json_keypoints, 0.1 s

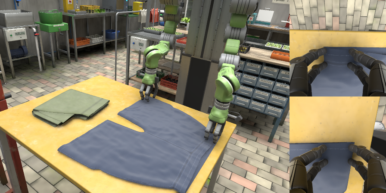R 327 -138 20, 0 0 -100, -100 0 0, 47, tips 18 -32 147, 18 32 146, -18 31 146, -18 -32 146. L 443 287 16, 1 0 -100, 100 -1 1, 48, tips 18 32 146, 18 -32 146, -18 -32 146, -18 32 146. Base. Camera 1296 437 593, -76 -47 -45, -56 83 7
{"right": {"points": [326.4, -137.9, 139.7, 360.2, -138.1, 19.8, 293.1, -138.0, 19.6], "thumb": [18.4, -31.6, 146.7], "index": [18.4, 31.5, 146.4], "middle": [-18.4, 31.5, 146.4], "ring": [-18.4, -31.5, 146.4]}, "left": {"points": [442.0, 287.5, 136.4, 476.7, 287.0, 16.6, 408.9, 287.4, 16.2], "thumb": [18.4, 31.6, 146.4], "index": [18.4, -32.2, 146.4], "middle": [-18.4, -32.2, 146.4], "ring": [-18.4, 31.5, 146.5]}, "base": [0.0, 0.0, 0.000]}

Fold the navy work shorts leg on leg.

{"right": {"points": [326.9, -137.8, 138.6, 361.0, -138.0, 18.7, 293.3, -137.9, 18.5], "thumb": [18.4, -31.8, 146.8], "index": [18.4, 31.5, 146.5], "middle": [-18.4, 31.5, 146.5], "ring": [-18.4, -31.6, 146.5]}, "left": {"points": [441.9, 287.4, 132.9, 475.8, 286.9, 13.0, 408.1, 287.4, 12.9], "thumb": [18.4, 32.2, 146.8], "index": [18.4, -31.2, 147.4], "middle": [-18.4, -32.3, 146.5], "ring": [-18.4, 32.3, 146.5]}, "base": [0.1, -0.1, 0.000]}
